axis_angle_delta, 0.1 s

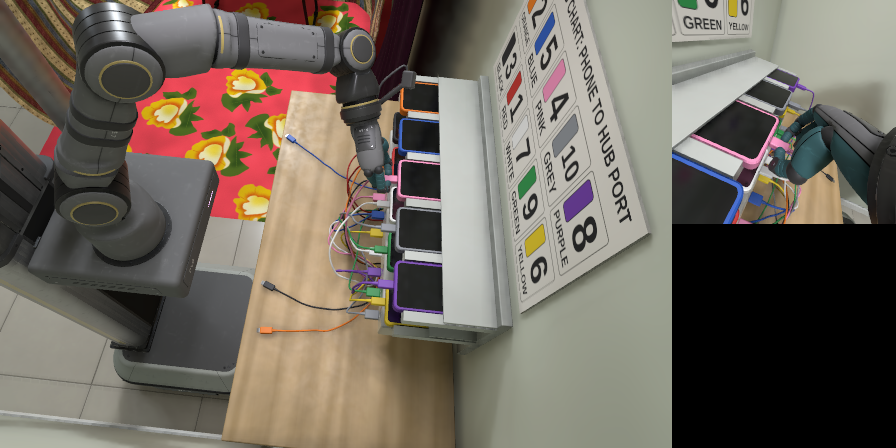R 534 79 234, 46 -6 -89, -8 -100 2, 3, tips 14 27 90, 15 49 92, 6 36 54. Base. Camera 459 -325 832, -1 46 -89, 99 10 4

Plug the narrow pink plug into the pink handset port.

position: 0.4 0.0 -0.1; rotation: 0.75 -0.54 0.39 0.1; gripper: 0.0; thumb: 0.2 1.6 -0.9; index: 0.3 -1.6 -1.0; middle: 0.0 0.0 0.0
base: 0.0 0.0 0.0
